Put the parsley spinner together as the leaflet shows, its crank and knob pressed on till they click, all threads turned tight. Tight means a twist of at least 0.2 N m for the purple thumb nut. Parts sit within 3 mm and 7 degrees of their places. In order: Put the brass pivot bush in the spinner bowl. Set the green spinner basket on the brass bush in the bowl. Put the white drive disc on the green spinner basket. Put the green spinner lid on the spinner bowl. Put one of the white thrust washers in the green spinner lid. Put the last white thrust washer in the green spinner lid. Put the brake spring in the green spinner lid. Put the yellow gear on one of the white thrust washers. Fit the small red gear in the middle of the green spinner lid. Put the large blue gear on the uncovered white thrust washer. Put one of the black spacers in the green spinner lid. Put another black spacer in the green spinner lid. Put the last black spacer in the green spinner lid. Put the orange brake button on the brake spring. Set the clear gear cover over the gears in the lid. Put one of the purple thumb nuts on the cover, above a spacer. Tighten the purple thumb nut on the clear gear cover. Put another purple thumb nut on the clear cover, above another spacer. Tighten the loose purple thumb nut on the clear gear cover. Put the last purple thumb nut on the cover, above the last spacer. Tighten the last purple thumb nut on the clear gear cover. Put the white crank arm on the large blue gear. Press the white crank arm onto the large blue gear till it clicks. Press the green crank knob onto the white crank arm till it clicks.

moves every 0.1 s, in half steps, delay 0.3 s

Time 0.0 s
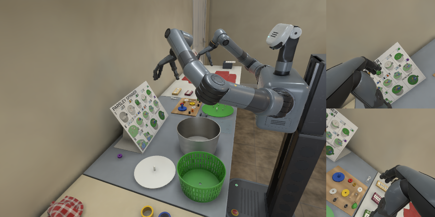C528 R568588580500600500407500538096t517487622i529606624m506607625r482607621e661597580 L500578488500600500592499461096t517513622i529394623m506393625r482393621e537561397

hold
B495500500
B483500500
B468500500
B455500500
B447500500
B445500500
B449500500
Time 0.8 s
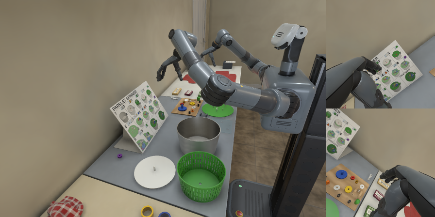C528 R576589577501600500407501538096t517487622i529606623m506607625r482607621e667597577 L507579485501600499592499461096t517513622i529394623m506393625r482393621e544561394

B458500500
B472500500
B486500500
hold
hold
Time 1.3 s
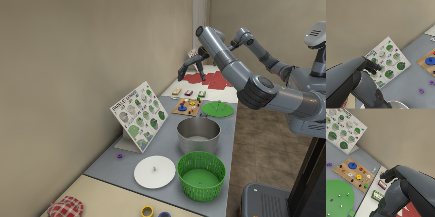C528 R602587565499600500408499538096t517487622i529606623m506607625r482607621e692597567 L534577474500600500592500461096t517513622i529394623m506393625r482393621e569561383

hold
hold
hold
hold
Rr501494501
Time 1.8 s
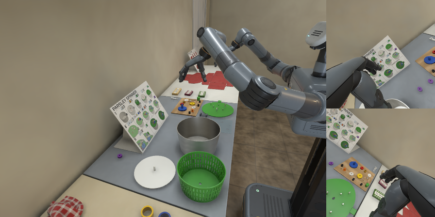C528 R602588565500600500407500538096t517487622i529606623m506607625r482607621e696597565 L534578474501600500592499461096t517513622i529394623m506393625r482393621e572561382

Rr503467498
Rr505439475
Rr504446454
Rr502472452
Rr500493474
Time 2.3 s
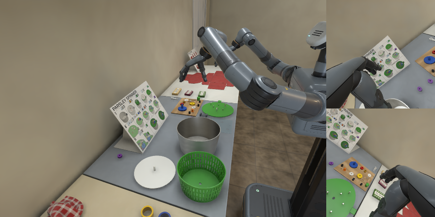C528 R603588565500600500407500538096t517487622i529606623m506607625r484583621e696597565 L534578474500600500592499461096t517513622i529394623m506393625r482393621e572561382

hold
Rr500500495
R498492499t500505501i500496501m500495500 L500492496
R494474499t500510502i499490501m500489500 L500474489
R477472503t500514502i499489501m500488500 L497472468500498500500
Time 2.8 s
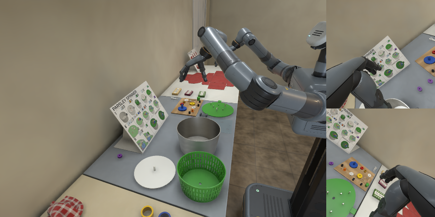C528 R603588565500600500407500538096t517487622i529606623m506607625r487540571e696597565 L534578474500600500592499461096t517513622i529394623m506393625r482393621e572561382

R449498506500498500500t500512501i499488500m500488500 L493496436500496500500
R429530508500496500500t500507500i499489500m500488500 L490524413500494500500
R423554510i499489500m500488500 L486538402501494498500
R425568511501498503500t500503498i499489500m500488500 L487542400501494498500
R428574510t500509500i499489500m500488500 L491542402500494500500
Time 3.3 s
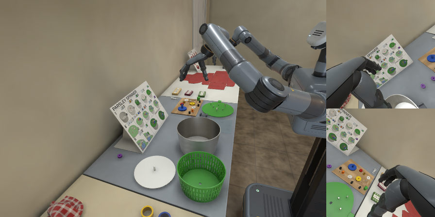C528 R596586566501600500407501537072t517503626i528591625m506592625r487541567e692591566 L534575464500600500593500463096t517513622i529394623m506393625r482393621e573561377

R430574511499498502500t500511500i499490500m500493500 L492540403498492499500
R430574511499498502500t500511500i499495500m500495500 L491540400498492499500
R428576510501498503500t500510500i500497500m500497500 L487542400500494500500
R431576509501496503500t500502499i500497499m500497499 L489542401501494498500
R431574509t501515497i499490498m500490497r500500498 L489542401501494498500
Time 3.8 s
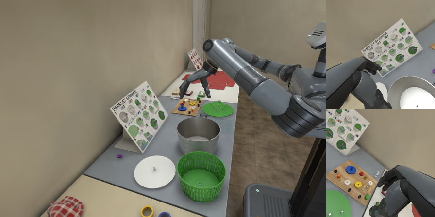C528 R576604569501600499406501535045t517512624i526574625m506575625r487541567e680596566 L531586437500600500595500469096t517513622i529394623m506393625r482393621e583567352

R430574511t500503500i500501500m500499500r500499500 L491542402500492500500
R430576511502498501500t500508499i500498500m500497500r500500499 L490542399500492500500
R431576509t499496501i500505501m500505502r500500501 L489542401500494500500
R429576508499498502500m500503501 L489542401500494500500
R428576510499496502500 L490542399501492498500
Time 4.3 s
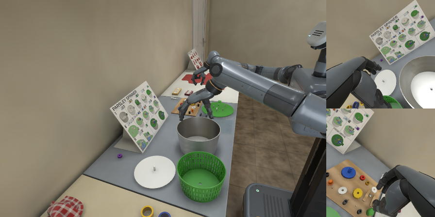C528 R559622572500600500406500533025t518525622i525567624m506568623r487540566e667605563 L528597412500600500597500475096t517513622i529394623m506393625r482393621e603566334

R432570510 L489542401501492498500
R440564507 L489542401500494500500e545492491
R450556504 L490540404500494500500
R463542504501498503500 L490536413500494500500
R475526502 L494530430500494500500
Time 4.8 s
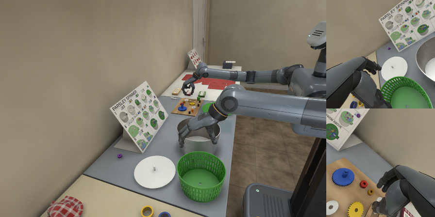C528 R538643575501600499405501531034t517522623i526572625m506572625r487540566e650611556 L525610382501600501598499481096t517513622i529394623m506393625r482393621e621560329

R488514501 L496518455e510512493
L498510469e504530486
L499508478497498501500e503540484
L499506488e500530489
L499504497e497514497
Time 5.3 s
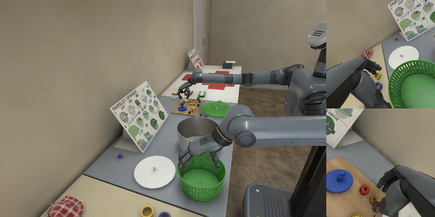C528 R531651576500600500405500530034t517522623i526572625m506572625r487540566e642612550 L523618364501600501599500486096t517513622i529394623m506393625r482393621e628561327

hold
hold
hold
hold
R501516503501500498500
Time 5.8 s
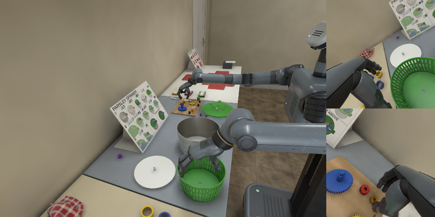C528 R531651576500600500405500530034t517522623i526572625m506572625r487540566e642612550 L522619361500600500599500486096t517513622i529394623m506393625r482393621e628567325

R499532506
R499534506
R499524502
R502520501
R500516500
R500510500
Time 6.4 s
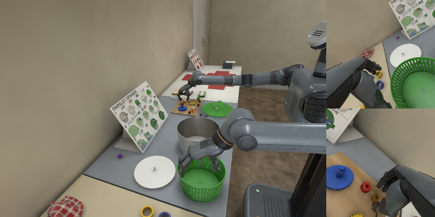C528 R531656577500600500405500530034t517522623i526572625m506572625r487540566e641614549 L522619361500600500599500486096t517513622i529394623m506393625r482393621e628567325

hold
hold
Rt500503500i500497500m500497500
Rt500505500i500495500m500495500
Ri500495500m500495500
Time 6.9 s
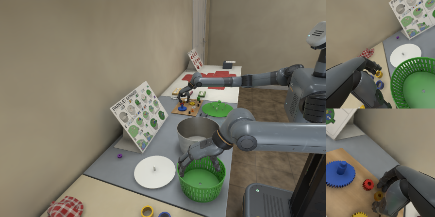C528 R531660577500600500405500530034t517522623i526572625m506572625r487540566e641615549 L522619361500600500599500486096t517513622i529394623m506393625r482393621e628567325

Rt500504500i499495500m500495500
Rt500503500i499495500m500495500
Rt500503500i499495500m500495500
Rt500503500i499494500m500495500
Rt500504500i499494500m500495500
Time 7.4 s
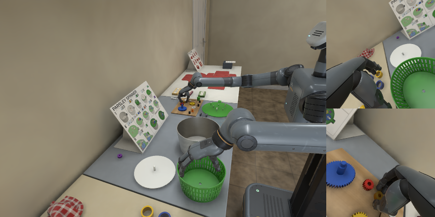C528 R531660577500600500405500530022t517527623i525566625m506565625r487540566e641615549 L522619361500600500599500486096t517513622i529394623m506393625r482393621e628567325

Rt500499500i500496500m500499500
Rt501505499i500498499m500498499
Rt501511497i500497498m500496497r500500497
Rt502515496i500495498m500494497
Rt501513496r500500497
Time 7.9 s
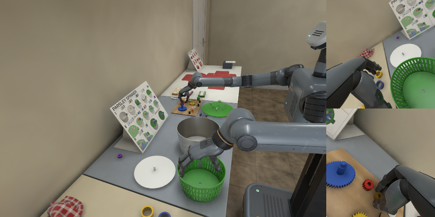C528 R531660577500600500405500530016t516528624i525560625m506561625r487540566e641615549 L522619361500600500599500486096t517513622i529394623m506393625r482393621e628567325

Ri499493498m500493498r500500497
Rt501512497r500500497
Rm500493497r500500497
hold
R500496500r500501497
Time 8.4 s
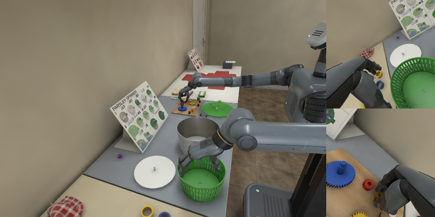C528 R531660577500600500405500530013t517531623i525560625m506561625r487540562e641615549 L522619361500600500599500486096t517513622i529394623m506393625r482393621e628567325

R502478496
R500458489
R501450463r500501498
R502452435501502498500
R503460414
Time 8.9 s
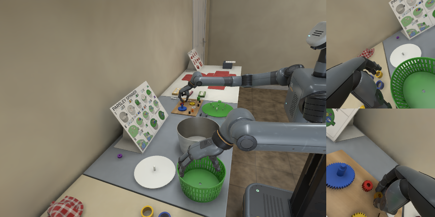C528 R531657576500600500405500530013t517530623i525559625m506560625r487541558e641615549 L522619361500600500599500486096t517513622i529394623m506393625r482393621e628567325

R503466403e505502502
R502468396
R502468396
R502470396
R502470396
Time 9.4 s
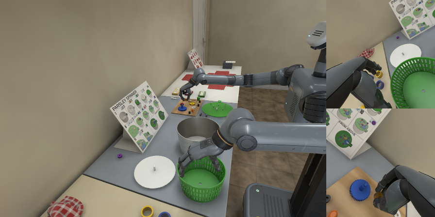C528 R532646556501600501405500531013t517530623i525559625m506560624r486542556e643614550 L522619361500600500599500486096t517513622i529394623m506393625r482393621e628567325

R504470397
R504470397
R502470396
R502468396e465488471
R504470397
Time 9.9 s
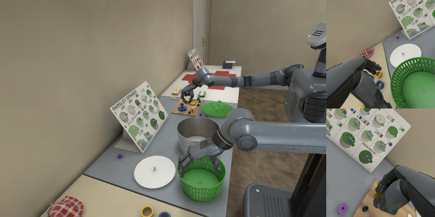C528 R532638527501600500405501531013t517530623i525559625m506560624r486542556e639616547 L522619361500600500599500486096t517513622i529394623m506393625r482393621e628567325

R504470397
R502470396
R502470396
R502470396
R504472397
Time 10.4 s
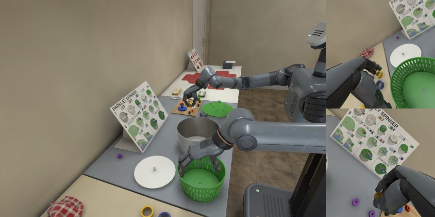C528 R533629499501600500405501530013t517530623i525559625m506560624r486542556e629614538 L522619361500600500599500486096t517513622i529394623m506393625r482393621e628566325

R505484395
R504502397e468486442
R501528402e477492448
R502552411e482488462
R502572425e486482477
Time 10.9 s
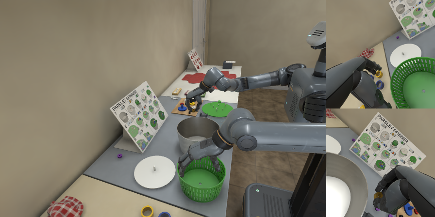C528 R534623470501600500405501530013t517530623i525559625m506560624r486542556e618610523 L522619361500600500599500486096t517513622i529394623m506393625r482393621e628566325

R501582437e493498477
R501580448
R502570455
R503554464
R501542472
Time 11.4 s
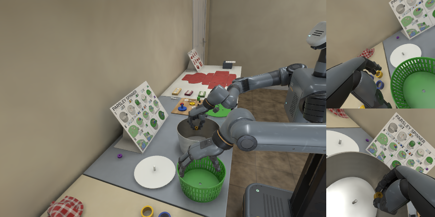C528 R534641448502600500405501530013t517530623i525559625m506560624r486542556e614607512 L522619361500600500599500486096t517513622i529394623m506393625r482393621e628566325

R501522487
hold
R500500500
R500500500
hold
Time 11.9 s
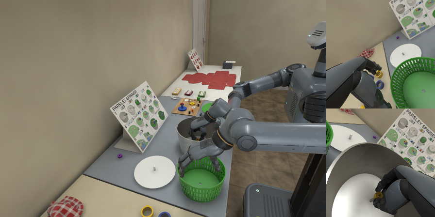C528 R535652441501600500405501530013t517530623i525559625m506560624r486542556e614612506 L522619361500600500599500486096t517513622i529394623m506393625r482393621e628567325

R502506501499498502500
R504512502
R504512502499498502500
R500510500
R500508500
R500508500
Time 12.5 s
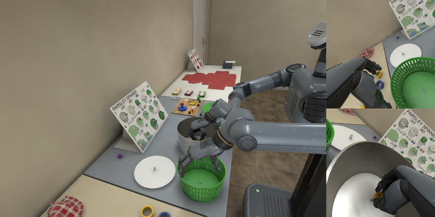C528 R535653441501600499404501529013t517530623i525559625m506560624r486542556e614613506 L522619361500600500599500486096t517513622i529394623m506393625r482393621e628567325

hold
hold
hold
R500514500
R500526500
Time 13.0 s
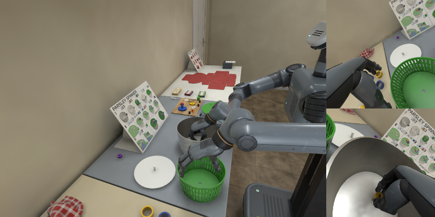C528 R535656441500600499404500529013t517530623i525559625m506560624r486542556e615615507 L522619361500600500599500486096t517513622i529394623m506393625r482393621e628567325

R500526500
R500518500t501510498i500496499m500496499
R500510500t500503499i500499499m500499499
Rt500499500i500501500m500501500
Rt500499500i500501500m500501500
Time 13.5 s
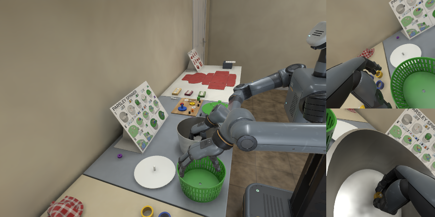C528 R535660441500600499404500529013t516530623i525559625m506560624r486542556e615616506 L522619361500600500599500486096t517513622i529394623m506393625r482393621e628567325

Rt500499500i500502500m500502500
Rt500498500i500502500m500502500
Rt500496500i501506500m500506500r500499502
Rm500505500r500499505
Rt500499500r500498506
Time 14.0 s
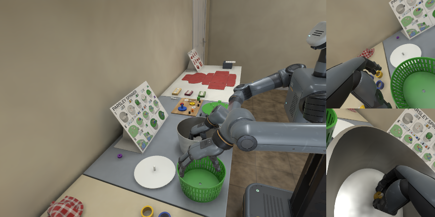C528 R535661441500600499404500529018t516528624i525561625m506562625r486542556e616617506 L522619361500600500599500486096t517513622i529394623m506393625r482393621e628567325

Rt501501500i500502500r500499506
Rr500500505
Rr500500504
hold
hold
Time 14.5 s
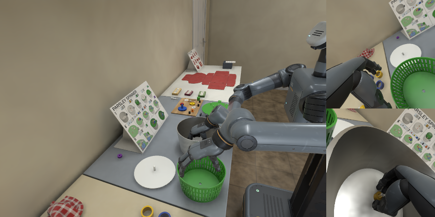C528 R535661441500600499404500529026t517525624i525567625m506567625r487540563e616617506 L522619361500600500599500486096t517513622i529394623m506393625r482393621e628567325

Lt500501500i500498500
Lt500507497i501492496m500495498r500498499
Lt500515492i502486492m500487492r499492495
Lt500519488i502481487m500484489r499488492
Lt500516489i502481485m500485489r498480486
Lt500510492m500491493r498485489
Lm500492494r499491492
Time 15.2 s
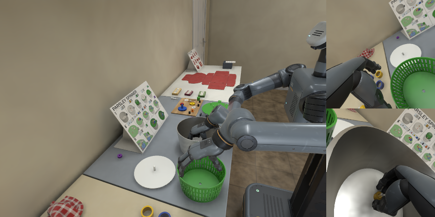C528 R535661441500600499404500529025t517526624i525568625m506568625r487540566e616617506 L522619361500600500599500486096t517520619i530389621m506388622r482390619e628567325

Lm500495496r500496496
Lt500501499m500497497
R502488501t500497500i500503500m500503500 L501490503500498500500t500495503i499506505m500508506r501506506
R502468501e495482507 L502474505500496500500t500492508i499512510m500512510r501511510
R503448508t500495500i500505500m500505500e493474512 L503478512500488500500t500489509i499512510m500512510r501512510
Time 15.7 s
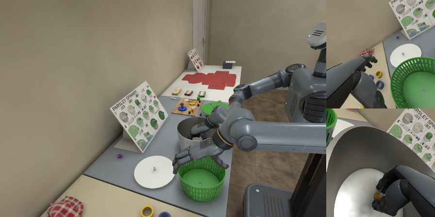C528 R535661441500600499404500529025t517526624i525568625m506568625r487540566e616617506 L522619361500600500599500486096t517536607i532370607m506371609r480371605e628567325

R505436518500502500500t500497500 L507500523501476498500t500488507i499513509m500512508r501513508
R508426532500504500500 L509520530501470498500t500489505i499507504m500506503r501507504
R510418546500506500500 L508530532500468500500t500496502i500502501m500501500r501505503
R513416556501506498500 L508532532500466500500t500496502i500506502m500502500
R516416559501506498500e505470544 L509532534500464500500t500508496i500502501m500502501
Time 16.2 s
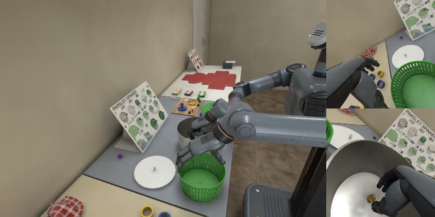C528 R536651443500600499404500529035t517521624i526572625m506572625r487540566e615613509 L523616364501600501600499496096t517526616i530383618m506383619r481383615e628566325

R520422568500506500500e509472550 L511532535500464500500t500502498m500502502
R525434578500508500500e516482553 L509532534500466500500t500500499i500499500
R529452587501510498500e525494557 L509532534500466500500
R533472593501512498500e533502560 L507532534498466499500t500496502
R536486597501512498500e542508564 L508530532498468499500t500486504i500508503m500505501
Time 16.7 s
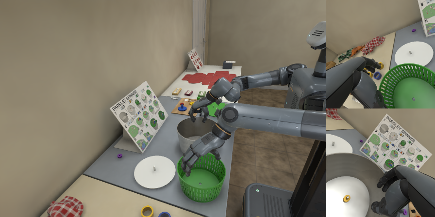C528 R539629458499600499406500535036t517521624i526573625m506573625r487540566e616606520 L526625372500600501596499529096t517524617i530389620m506387621r482388618e621565327

R537498599501512498500e548512565 L508526527500472500500t500499501i500500501m500501500
R539504600501512498500e555514563 L506522522500476500500t500495502i500503501m500502501
R540504598501512498500e556512557 L504516515500482500500t500505499i500497499m500498500
R540502598501512498500e561510555 L504510511500488500500
R541502596501510498500e564508552 Li500497498m500498499
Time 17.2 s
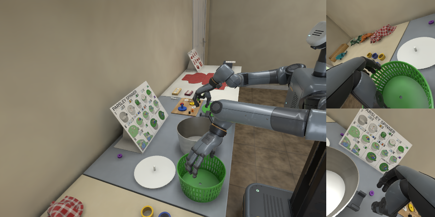C528 R547621480499600499410500543036t517521624i526573625m506573625r487540566e626607537 L528632380500600501584499554096t517513620i529393622m506390622r482388618e609566331

R542500595501510498500e568504549 Li500499499
R544500594501512498500e568504543
R546500594500512500500e574500541
R548500595502512501500e579494539
R549498592503512499500
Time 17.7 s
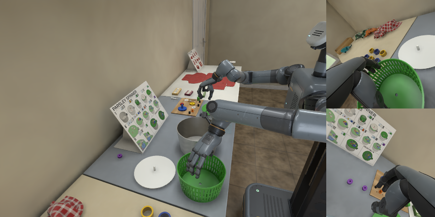C528 R559622510500600499415500553036t517521624i526573625m506573625r487540566e644610552 L528636383500600501577500564096t517518619i530390621m506388622r482388618e605567333

R553496589501512498500
R555496589501512498500
R555494589500512500500
R557494588500512500500
R558496587501512498500
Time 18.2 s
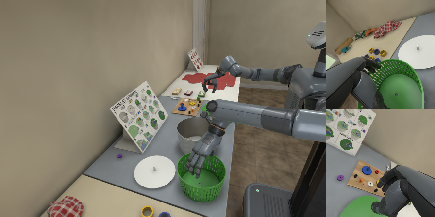C528 R573622535500600500422500562036t517521624i526573625m506573625r487540566e665609562 L528636383500600501577499564096t517518619i530389621m506388622r482388618e605567333

R561496586501510498500e582472503
R563496585501510498500
R564494583500512500500
R565496581500512500500
R562496577503510499500
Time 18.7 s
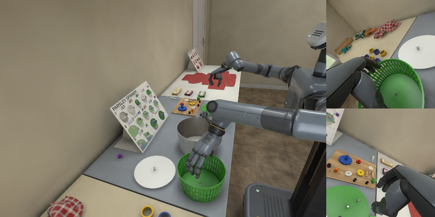C528 R588620559500600499429501570036t517521624i526573625m506573625r487540566e689604565 L528636383500600501577499564096t517518619i530389621m506388622r482388618e605567333

R556496571503510499500
R547498558501508498500
R536498542501506498500
R523498527501504498500
R510500511
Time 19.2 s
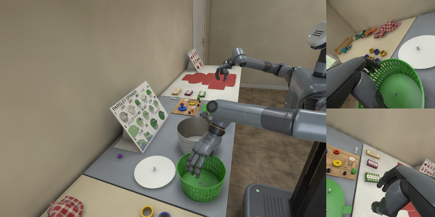C528 R605619581500600500436500577036t517521624i526573625m506573625r487540566e706605562 L528636383500600501577499564096t517518619i530389621m506388622r482388618e605567333

R502500501500502500500
R500500500
hold
R500500500 L500510500
L497528501
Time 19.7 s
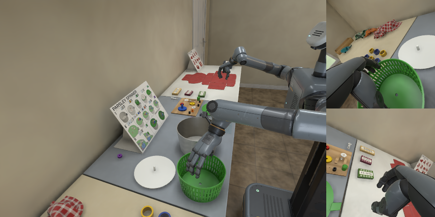C528 R611619587500600500439500579036t517521624i526573625m506573625r487540566e709607560 L528636383500600501577500564096t517518619i530389621m506388622r482388618e605567333

L497544501501502498500
L497556501
L498558499
L498558499
L498552499500502500500
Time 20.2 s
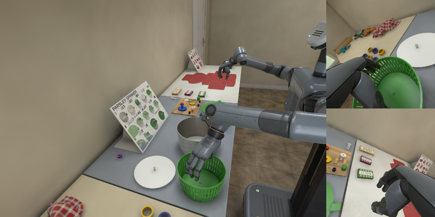C528 R610619587500600500439500579036t517521624i526573625m506573625r487540566e709607560 L528641384501600501577499563096t517518619i530389621m506388622r482388618e603568334

L497544501
L498532499
L499522502
L502516501
L501514498
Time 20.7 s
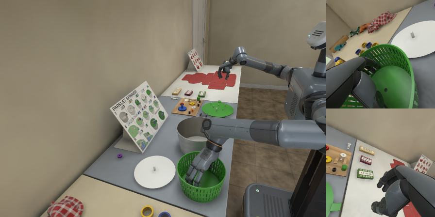C528 R610619587500600500439500579036t517521624i526573625m506573625r487540566e709607561 L527656383501600501578498562096t517518619i530389621m506388622r482388618e599571335

L500512500t500506497i501494497m500495497r499494496
L500506500t500512494i501489492m500489492r499489492
Lt500515490i502485488m500487490r498486489
Li501489491m500489491r499489492
Lt500510491m500491494r499490493
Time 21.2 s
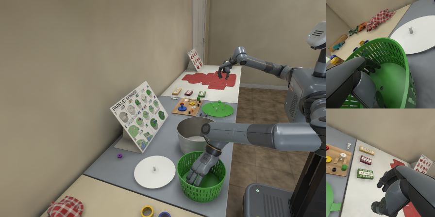C528 R610619587500600500439500579036t517521624i526573625m506573625r487540566e709607561 L527661384501600501578499562096t517519619i530388620m506387621r481387618e597573336

Lt501513488i501494496m500493495r499491494
Lt502515487m500492495r499490493
Lt502518485i501493495m500492495r499490493
Lt502520484i501493496r499489492
Lt502523481i501492495m500492495r499489492
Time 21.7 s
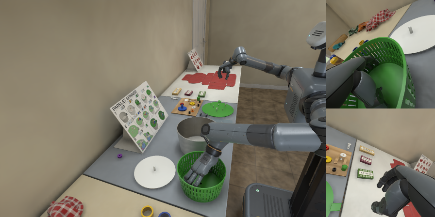C528 R610619587500600500439500579036t517521624i526573625m506573625r487540566e709607561 L527661383501600501578498562096t516521617i531377611m506375612r480377610e597573336

Lt503526480r499488492
Lt503528477i501491494m500491495r499487491
Lt503530475i501490493r499486490
Lt503532473i501489493m500490495r498485490
Lt504533472r498484489
L500488500i501488492m500489494r498483488
L500468500i501487491
L501446503t505533470i502487490r498482487
